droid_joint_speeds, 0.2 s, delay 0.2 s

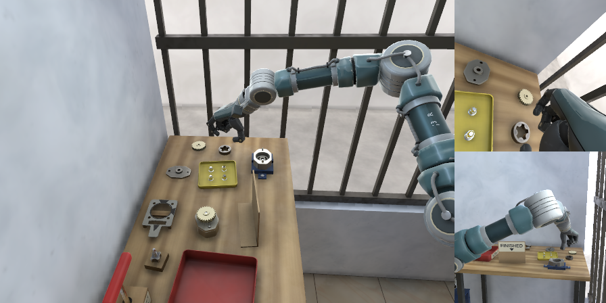R joints 29 121 -50 87 99 -41 32, 347 -697 59, 1 -2 -100, 67 -74 2, 30, tips 16 16 107, 16 78 107, 6 44 74, -10 40 66, -21 39 59. Torso joints 474. Base. Camera 554 82 621, -21 -77 -60, -96 28 -3

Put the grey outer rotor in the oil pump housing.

[-0.03, 0.01, 0.00, 0.02, -0.06, 0.04, 0.11, 0.69, 0.000, 0.000, 0.000, 0.000, 0.000, 0.000, 0.000, 0.000, 0.000, 0.000, 0.000, 0.000, 0.000, 0.000, 0.000, 0.000, 0.000, 0.000, 0.00]
